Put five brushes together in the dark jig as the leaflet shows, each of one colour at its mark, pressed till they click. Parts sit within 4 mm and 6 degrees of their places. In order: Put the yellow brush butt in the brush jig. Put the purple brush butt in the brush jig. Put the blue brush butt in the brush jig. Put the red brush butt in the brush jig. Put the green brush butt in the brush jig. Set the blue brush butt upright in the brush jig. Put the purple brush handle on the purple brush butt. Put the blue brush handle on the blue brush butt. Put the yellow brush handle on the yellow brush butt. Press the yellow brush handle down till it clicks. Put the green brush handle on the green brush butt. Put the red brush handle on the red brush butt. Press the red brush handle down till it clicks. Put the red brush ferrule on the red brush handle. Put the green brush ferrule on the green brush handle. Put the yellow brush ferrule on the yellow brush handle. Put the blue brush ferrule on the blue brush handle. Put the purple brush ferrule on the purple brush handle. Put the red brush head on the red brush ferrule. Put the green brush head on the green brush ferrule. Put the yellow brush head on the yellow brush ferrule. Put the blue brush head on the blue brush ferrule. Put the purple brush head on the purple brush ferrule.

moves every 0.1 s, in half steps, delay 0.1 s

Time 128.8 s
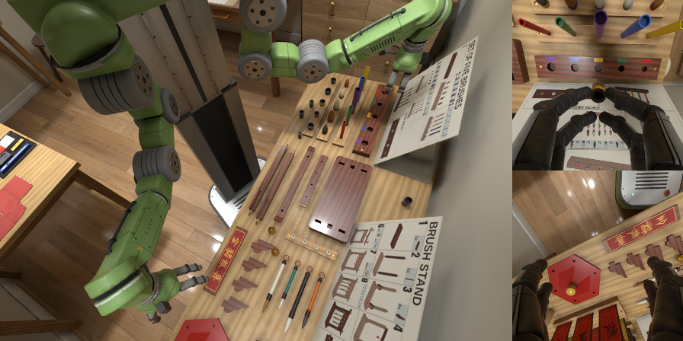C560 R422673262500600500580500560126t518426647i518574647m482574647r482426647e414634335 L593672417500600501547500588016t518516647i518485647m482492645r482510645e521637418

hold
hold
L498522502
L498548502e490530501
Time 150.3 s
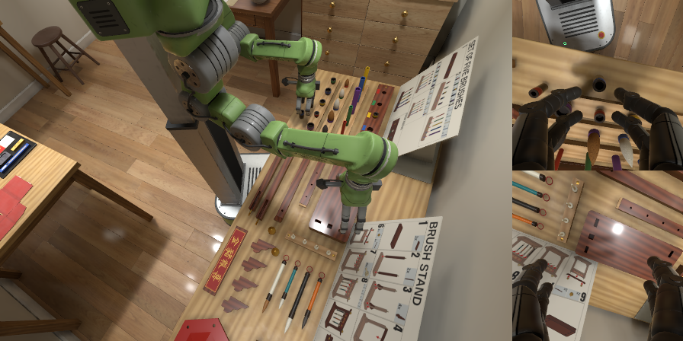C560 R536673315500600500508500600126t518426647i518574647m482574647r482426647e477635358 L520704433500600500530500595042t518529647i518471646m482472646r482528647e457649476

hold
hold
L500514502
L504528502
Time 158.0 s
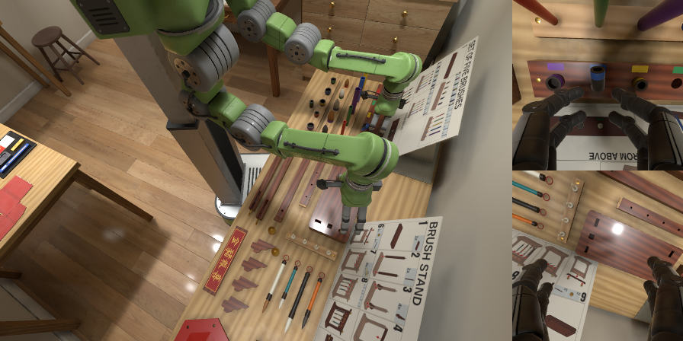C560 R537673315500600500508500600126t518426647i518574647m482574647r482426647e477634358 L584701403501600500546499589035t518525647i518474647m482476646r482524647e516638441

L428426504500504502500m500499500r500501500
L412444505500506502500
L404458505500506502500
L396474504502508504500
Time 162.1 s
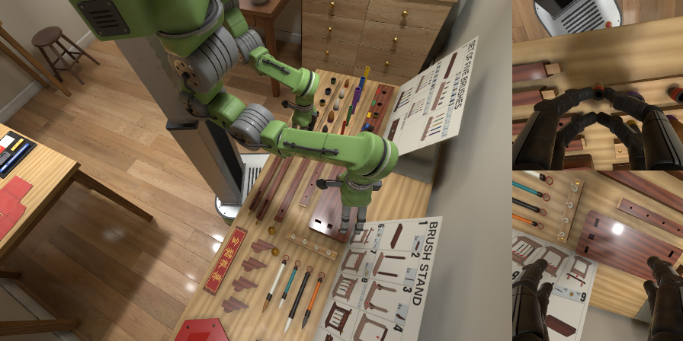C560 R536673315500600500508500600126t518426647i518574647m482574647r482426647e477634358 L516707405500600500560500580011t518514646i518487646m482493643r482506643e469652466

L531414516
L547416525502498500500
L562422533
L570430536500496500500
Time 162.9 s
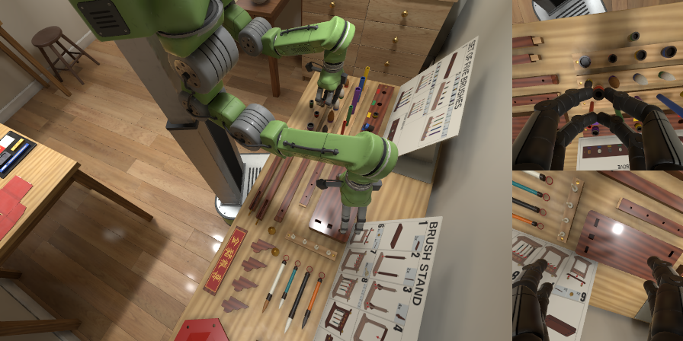C560 R536673315500600500508500600126t518426647i518574647m482574647r482426647e477634358 L540679416500600500558500582011t518514646i518488646m482493643r482506643e479639460

L591466545500494498500
L591474545502494498500
L593482547502494498500
L593486547500494498500e568478496
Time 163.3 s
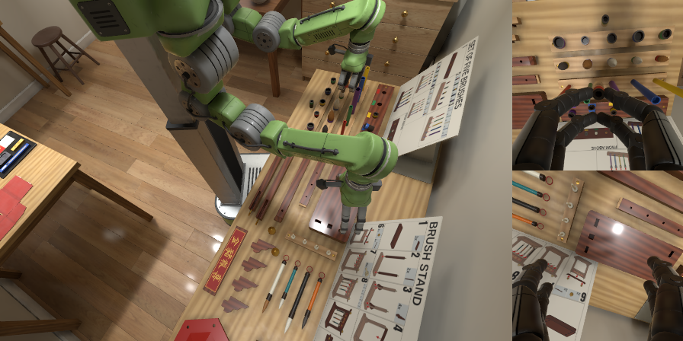C560 R536673315500600500508500600126t518426647i518574647m482574647r482426647e477634358 L559672425499600500554500584011t518514646i518488646m482493643r482506643e492634457

L595494547500492498500e570478500
L593500547500492498500e570482502
L593510545500494496500
L593518545500494496500
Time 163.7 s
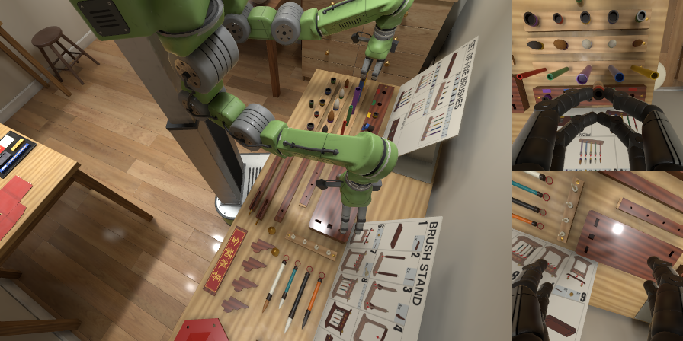C560 R536673315500600500508500600126t518426647i518574647m482574647r482426647e477634358 L577672434499600500550501586011t518514646i518488646m482493643r482506643e507630457

L589532543
L584544541500496496500
L574558538500496496500
L564570533
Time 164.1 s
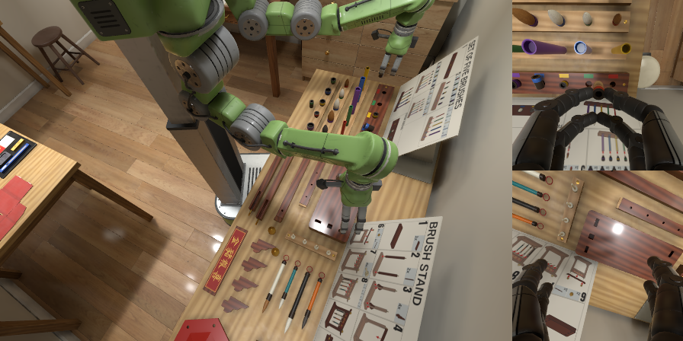C560 R536673315500600500508500600126t518426647i518574647m482574647r482426647e477634358 L597679444499600500547501588011t518514646i518488646m482493643r482506643e522629459

L547582523
L533586516
L516576507
L506556504
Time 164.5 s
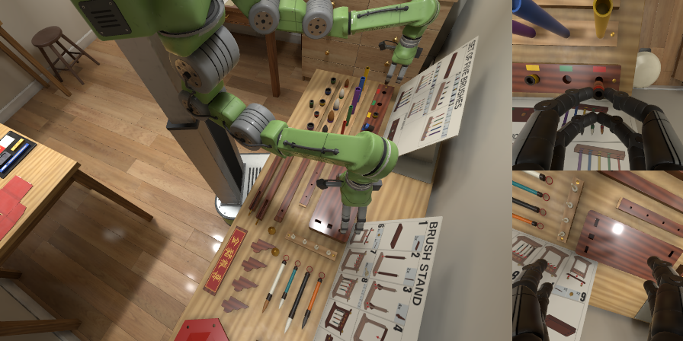C560 R536673315500600500508500600126t518426647i518574647m482574647r482426647e477634358 L607695448498600500547501588011t518514646i518488646m482493643r482506643e531630460

L500532500
hold
hold
L498498500500498498500
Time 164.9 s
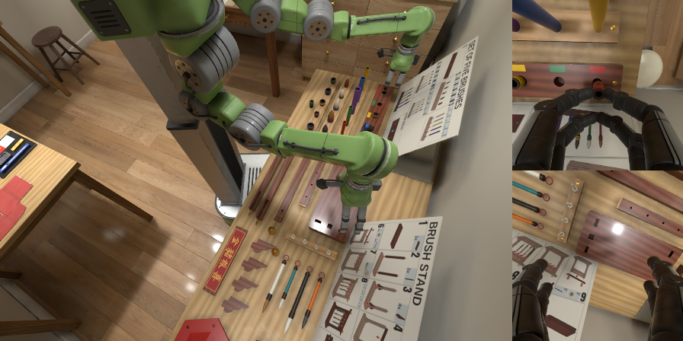C560 R536673315500600500508500600126t518426647i518574647m482574647r482426647e477634358 L608701449500600500547500588011t518514646i518488646m482493643r482506643e531632460

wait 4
L496500500
hold
hold
hold
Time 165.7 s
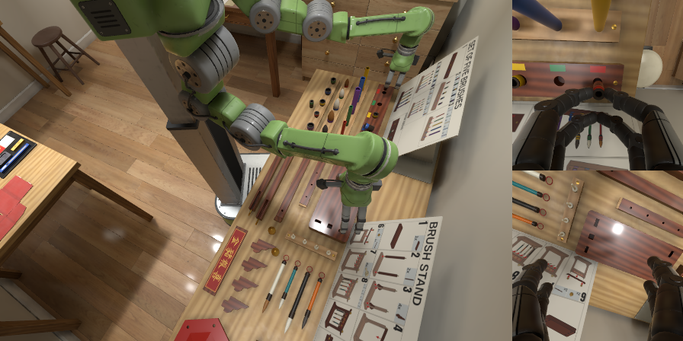C560 R536673315500600500508500600126t518426647i518574647m482574647r482426647e477634358 L607701448500600500546500589011t518514646i518488646m482493643r482506643e531633460

L496510498500500502500
L498522498
L498524498
L498520500
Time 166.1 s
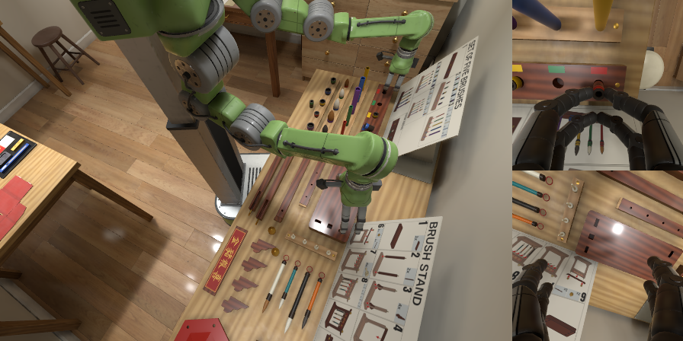C560 R536673315500600500508500600126t518426647i518574647m482574647r482426647e477634358 L607704448499600500546500589011t518514646i518488646m482493643r482506643e532633460

L496522500
L496524502
L498520500
L498514500
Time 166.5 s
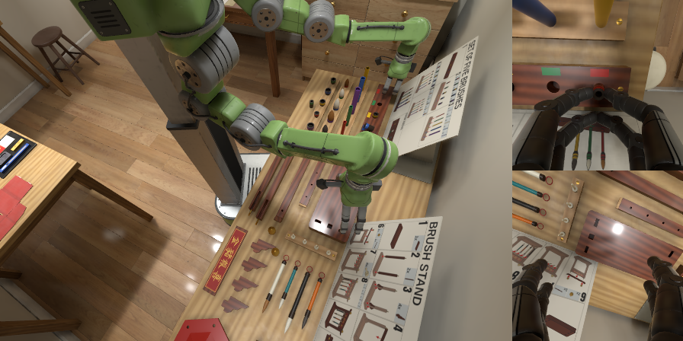C560 R536673315500600500508500600126t518426647i518574647m482574647r482426647e477634358 L607709448499600500546500589010t518514646i518488646m482493643r482506643e532633460

L498506500
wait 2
Lt500495498i500506498m500502499r500497499
Lt500499500i500500501m500501500r500499500
L498498500t500501500i500499500m500499500r500501500
Lt500502500i500498500m500498500r500502500
Lt500502500i500498500m500497500r500503500
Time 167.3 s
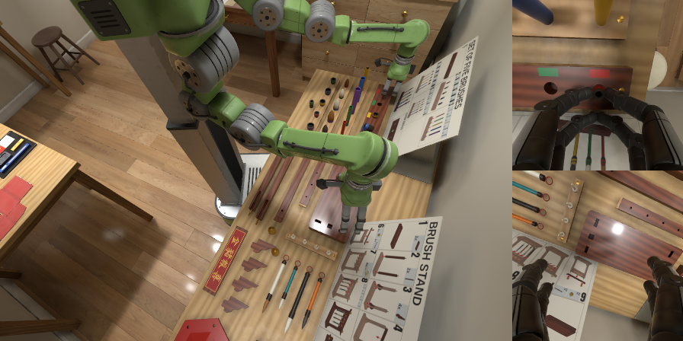C560 R536673315500600500508500600126t518426647i518574647m482574647r482426647e477634358 L607710448499600500546500589013t518515646i518487646m482493644r482507644e533633460

Lt500503500i500497500m500497500r500503500
Lt500509500i500491500m500488501r500513501
L496492502500500498500t500510500i500489500m500485502r500515502
L496468502t500507500m500486502r500514502
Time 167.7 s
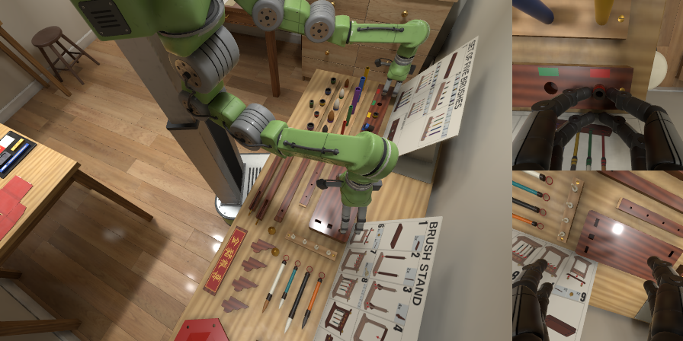C560 R536673315500600500508500600126t518426647i518574647m482574647r482426647e477634358 L607711448499600500546500589020t518519646i518483646m482488644r482511644e533633460

L494442502m500491502r500509502
L486418501500492500500r500505501
L472406502500484500500
L454406505500470502500
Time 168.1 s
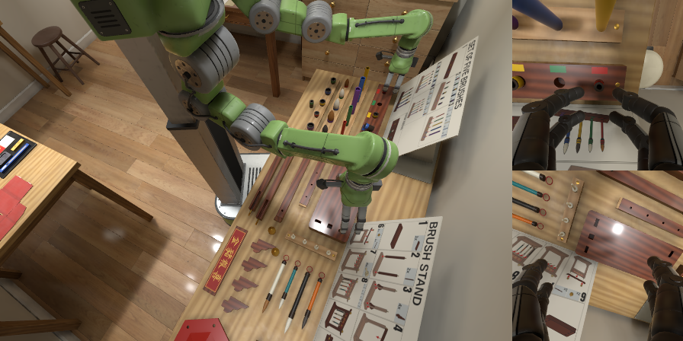C560 R536673315500600500508500600126t518426647i518574647m482574647r482426647e477634358 L606700448501600500544500590036t518526646i518474646m482475646r482525646e530633460

L440418507500456502500m500499500
L430438508500442502500
L428456508500434502500
L430472510500430504500e450500509
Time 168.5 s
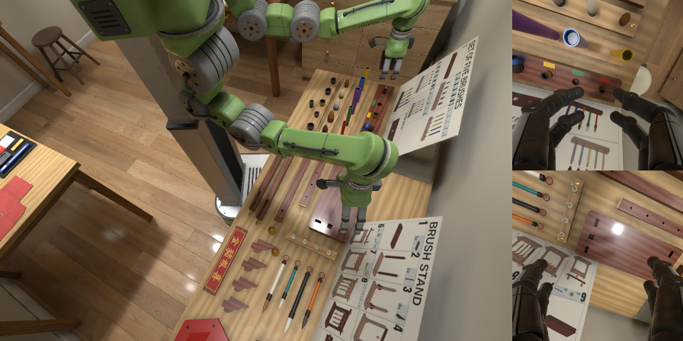C560 R536673315500600500508500600126t518426647i518574647m482574647r482426647e477634358 L596683449502600500517500599036t518526646i518474646m482474647r482526646e519632461

L433482512500430504500
L435492512498428504500
L434498510498428504500
L434500510500428504500
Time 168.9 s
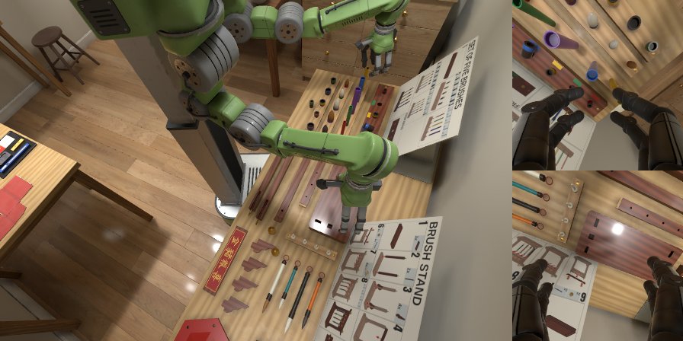C560 R536673315500600500508500600126t518426647i518574647m482574647r482426647e477634358 L582679450501600500468500595036t518526646i518474646m482473647r482526646e507633463

L434502508500428502500e444502509
L434506508500428502500e446514509
Re502500500 L434510508500428502500e448526509
L434512506500430502500
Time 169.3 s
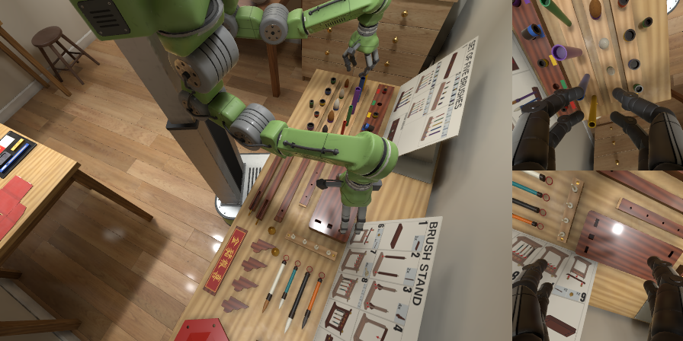C560 R536673315500600500508500600126t518426647i518574647m482574647r482426647e477634358 L569679452501600500426500567036t518526646i518474646m482473647r482526646e495634465

L432516506500430502500
L430518504500428502500
L428522502500428502500
L426524498498430502500
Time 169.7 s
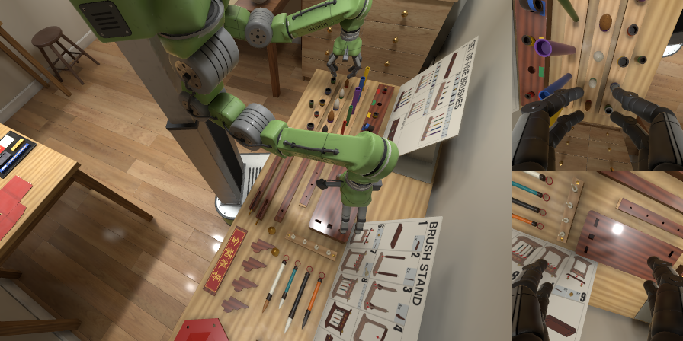C560 R536673315500600500508500600126t518426647i518574647m482574647r482426647e477634358 L556682453500600500403500523036t518526646i518474646m482473647r482526646e481636467

L424530498498430502500
L420538496500430500500
L416548497500432500500
L418560497500440502500
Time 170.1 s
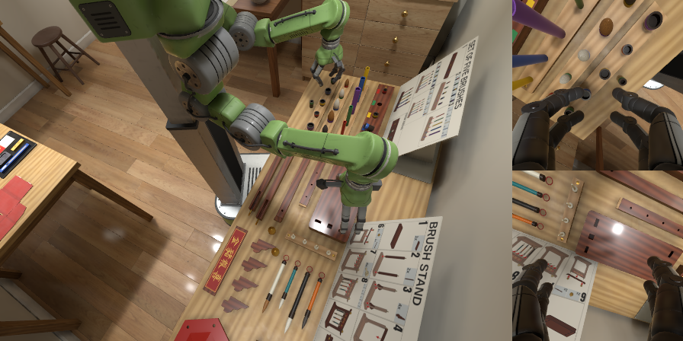C560 R536673315500600500508500600126t518426647i518574647m482574647r482426647e477634358 L540689452500600500404500472036t518526646i518474646m482473647r482526646e466639470

L428568496500452502500
L452564497500470500500
L474552499498486500500
L488530501
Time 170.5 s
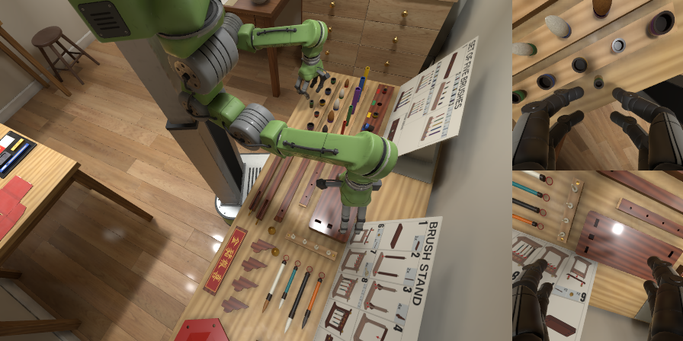C560 R536673315500600500508500600126t518426647i518574647m482574647r482426647e477634358 L526701451500600500419500441036t518526646i518474646m482473647r482526646e453640475

hold
L498500500500500500500
hold
hold
L502514502
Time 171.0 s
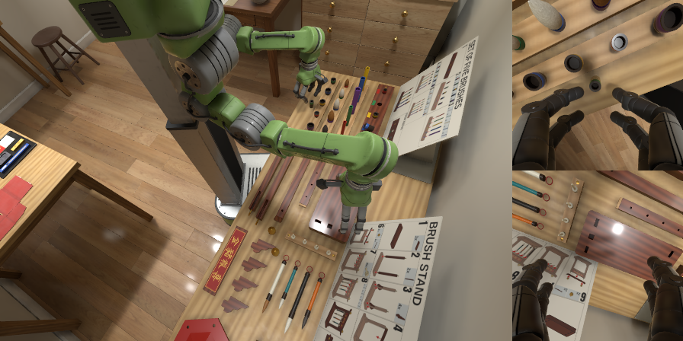C560 R536673315500600500508500600126t518426647i518574647m482574647r482426647e477634358 L525705451500600500421499439036t518526646i518474646m482473647r482526646e452641475

L506528504
L504530504
L502524502
L498514500502500498500
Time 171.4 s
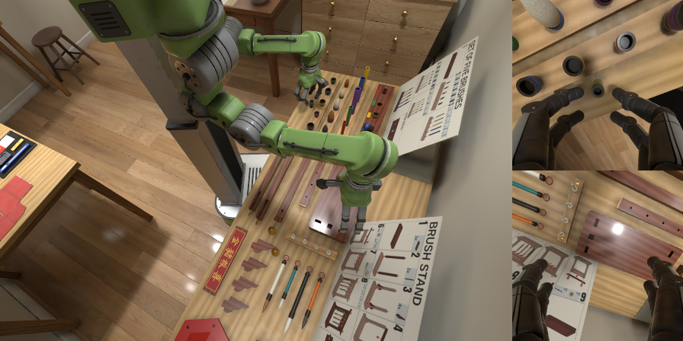C560 R536673315500600500508500600126t518426647i518574647m482574647r482426647e477634358 L526710451499600500420499439036t518526646i518474646m482473647r482526646e453643475

L498504500
hold
hold
L498500500t500495500i500505500m500505500r500495500
L498502500t500489500i500510500m500511500r500489500
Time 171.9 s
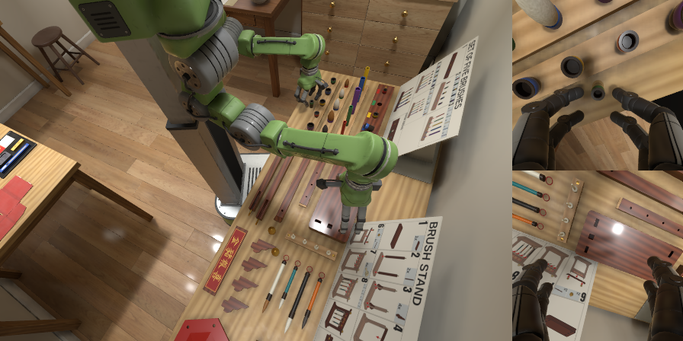C560 R536673315500600500508500600126t518426647i518574647m482574647r482426647e477634358 L526712451500600501420500439036t518526646i518474646m482473647r482526646e453644475

Re500498500 Lt500489500i500511500m500512500r500488500e498512500
L498500502t500489500i500511500m500512500r500489500
L498498502498500500500t500497499i500505499m500505499r500495499
Lt500495498i500509497m500508497r500492497
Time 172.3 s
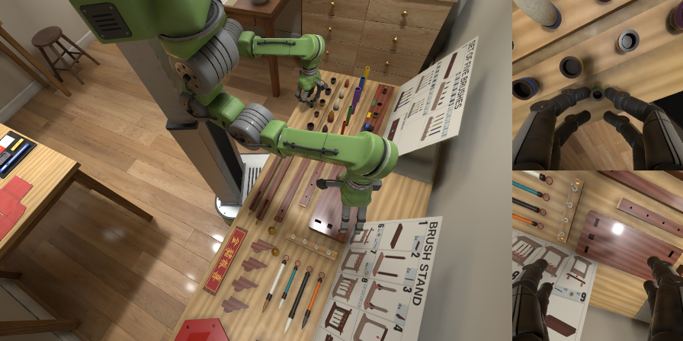C560 R536673315500600500508500600126t518426647i518574647m482574647r482426647e477634358 L526712451500600501420500439017t518516646i518483646m482483647r482516647e453645475

Lt500492496i500513494m500510495r500490495
Li500512495
Lt500490496i500512495m500507497r500493497
L498496500i500512496
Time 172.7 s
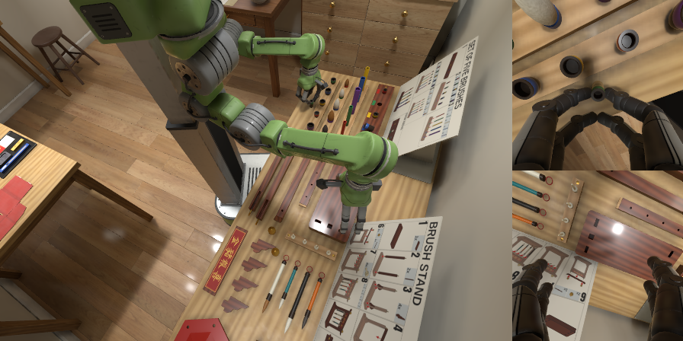C560 R536673315500600500508500600126t518426647i518574647m482574647r482426647e477634358 L526712451500600500420500439013t518515646i518486646m482493643r482507643e452645475

L498484500t500491497
L500466500
L504444502500502500500
L512428499500508500500
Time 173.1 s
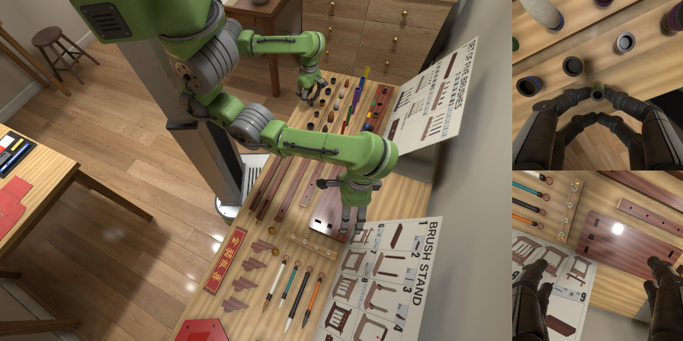C560 R536673315500600500508500600126t518426647i518574647m482574647r482426647e477634358 L526709451500600500420500439013t518514646i518485646m482494643r482506643e452644475

L532418496500524500500
L554418495500540502500
L570428494500556502500
L576440492500564500500
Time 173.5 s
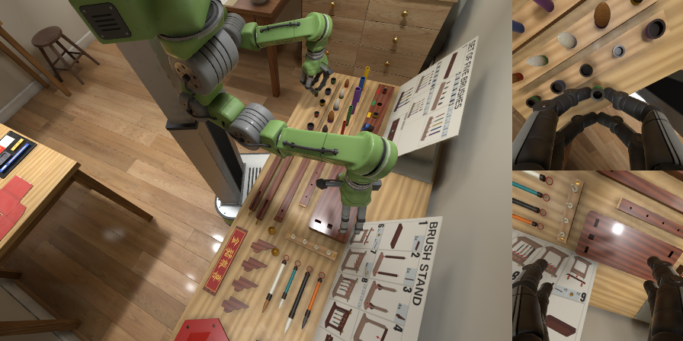C560 R536673315500600500508500600126t518426647i518574647m482574647r482426647e477634358 L530695450500600499414500449013t519514646i518485646m482494643r482506643e459639473

L572452492500568500500
L568460492500570500500
L562466491500570500500
L559470489500570498500
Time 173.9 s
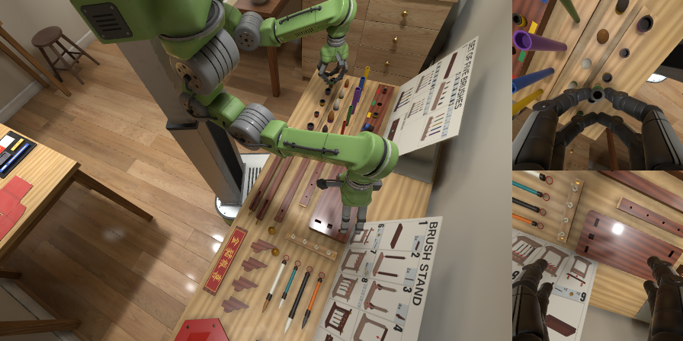C560 R537673315500600500508500600126t518426647i518574647m482574647r482426647e477634358 L547683448499600500400499499013t519514646i518485646m482494643r482506643e475638468

L559476489500570498500
L557480487500570498500
L555482485500570498500
L555486485500570498500
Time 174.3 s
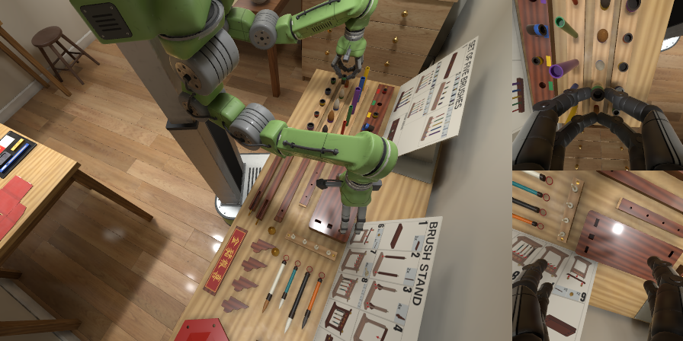C560 R536673315500600500508500600126t518426647i518574647m482574647r482426647e477634358 L560677446499600500412499548013t519514646i518485646m482494643r482506643e489636465

L553488485500568498500e555488485
L553490485500568498500e551478485
L551492483500570498500e549480485
Re502498500 L551496481500570498500e553494483
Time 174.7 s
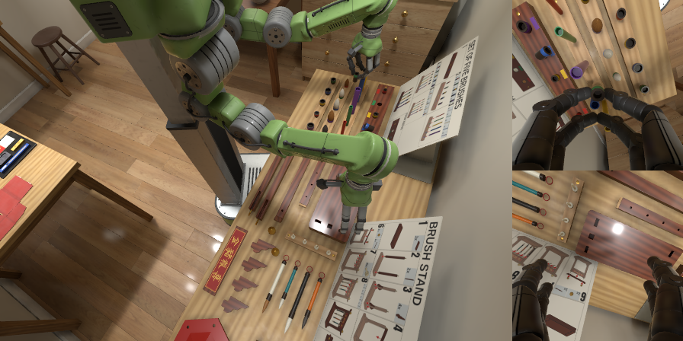C560 R536673315500600500508500600126t518426647i518574647m482574647r482426647e477634358 L572675442499600500445499584013t519514646i518485646m482494643r482506643e501634461

L553502481500570498500
L555506481498570498500
L557514481498568498500
L557526479500566498500
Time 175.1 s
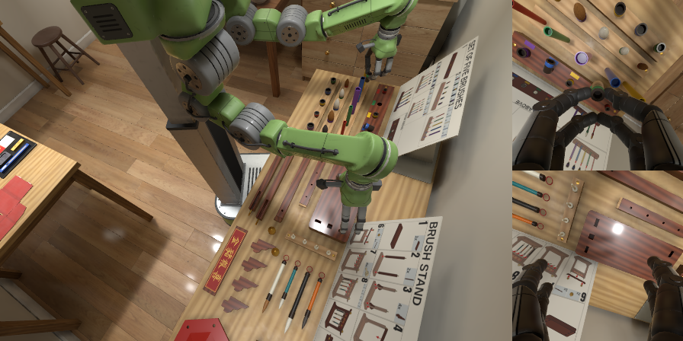C560 R536673315500600500508500600126t518426647i518574647m482574647r482426647e477633358 L583675438499600500493499600013t519514646i518485646m482494643r482506643e512633458

L555546481500562498500
L551564483500552498500
L539580488498536496500
L528586492498522496500
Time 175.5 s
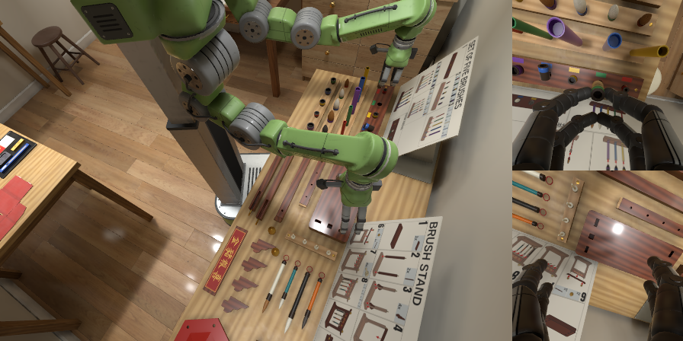C560 R536673315500600500508500600126t518426647i518574647m482574647r482426647e477633359 L595684434498600501536500593013t519514646i518485646m482494643r482506643e523635454

L512578499500512496500
L504558502
L498532502
hold
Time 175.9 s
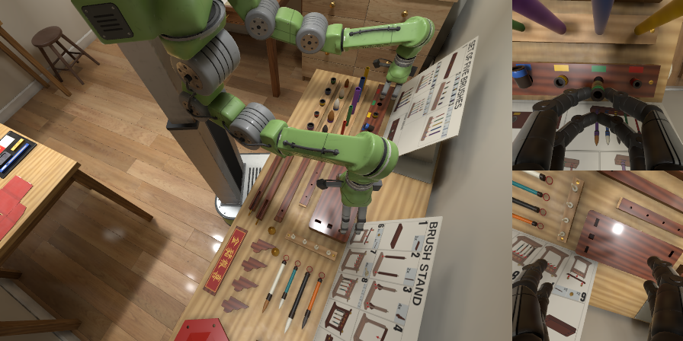C560 R536673315500600500508500600126t518426647i518574647m482574647r482426647e476633359 L599700433499600501547500588013t519514646i518485646m482494643r482506643e526639454

hold
L498514502e500490500
Re502494500 L500528502e504492500
L500530502
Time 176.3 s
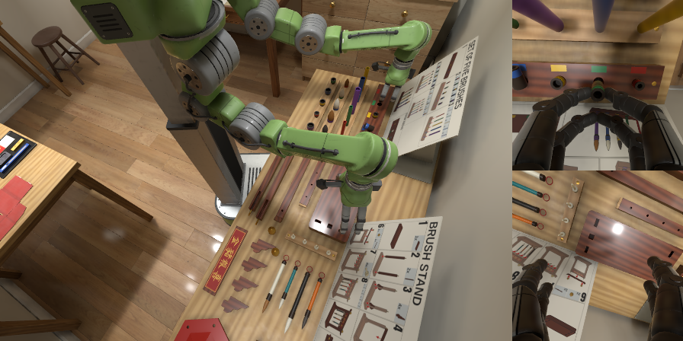C560 R536673315500600500508500600126t518426647i518574647m482574647r482426647e476633359 L599702433500600500546500589013t519514646i518485646m482494643r482506643e525639454

L498524502
L498518502
L496522502
L498520502
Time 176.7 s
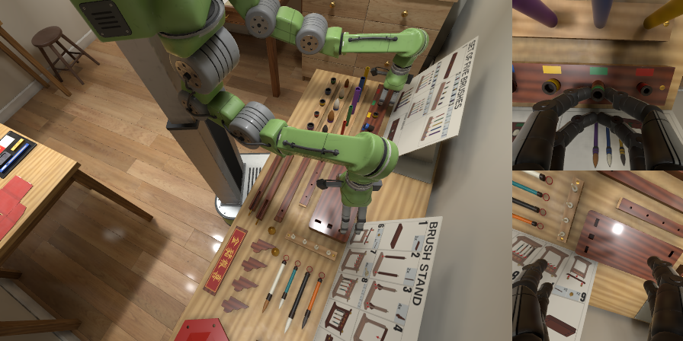C560 R536673315500600500508500600126t518426647i518574647m482574647r482426647e476633359 L600708433500600501546500589013t519514646i518485646m482494643r482506643e525639454

L498516502
hold
hold
R494498496 Lt500493498i500509497m500503499r500497499e504486500
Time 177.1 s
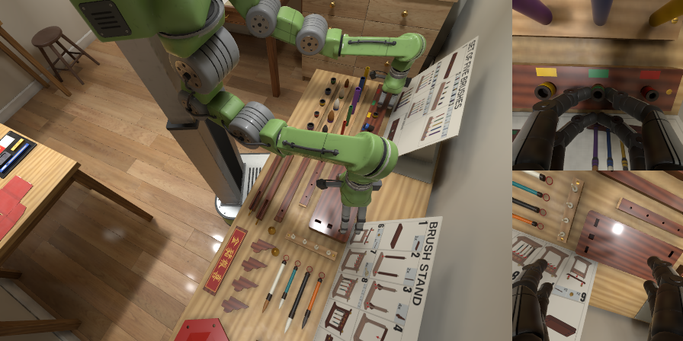C560 R536673315500600500508500600126t518426647i518574647m482574647r482426647e476633359 L600711433500600500546500589012t519514646i518486646m482494643r482506643e526640454

R489498491 L498500502t500498499i500503499m500501500r500499500
R483498481e500508492 Lt500501500i500499500m500499500r500501500e502490500
R479502475e501514490 Lt500501500i500499500m500499500r500501500
R476498471e501512488 L496498500t500502500i500498500m500498500r500502500e502498500
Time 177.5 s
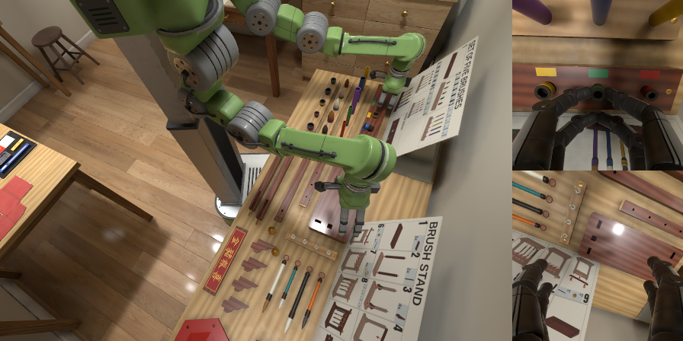C560 R535673313500600500508500600126t518426647i518574647m482574647r482426647e476633358 L600711433500600501546500589014t519515646i518485646m482493644r482507643e526638454

R476498471 Lt500503500i500497500m500497500r500503500e500500500
R478498473 Lt500506500i500494500m500492501r500508501
R479498477 L498496502t500510500i500491500m500488502r500513502
R483498483 L498480502t500510500i500490500m500488502r500512502
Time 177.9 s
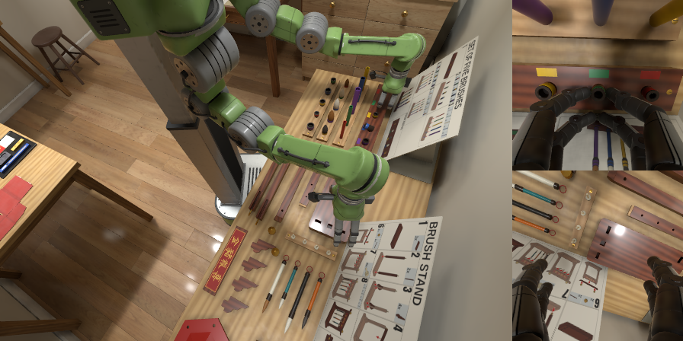C560 R530673307500600500508500600126t518426647i518574647m482574647r482426647e476634356 L600711433500600501546500589020t519518646i518482646m482490644r482510643e526638453

R489498491 L498464500t500504500i500495500m500491502r500510502
L491452490i500499500m500494501
L483452477t500498500
R498498502 L468468458500498500500m500498501
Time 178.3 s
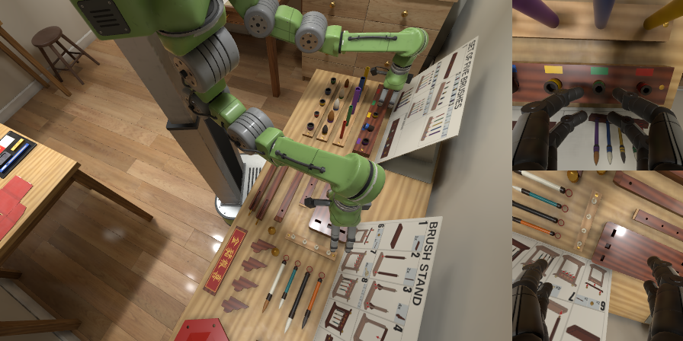C560 R528673304500600500508500600126t518426647i518574647m482574647r482426647e475634355 L600706433500600500546499589036t519526646i518474646m482478646r482522646e525637453

L457486440500496500500
L452498431500496502500
L452498429500496502500
L452500431500496500500
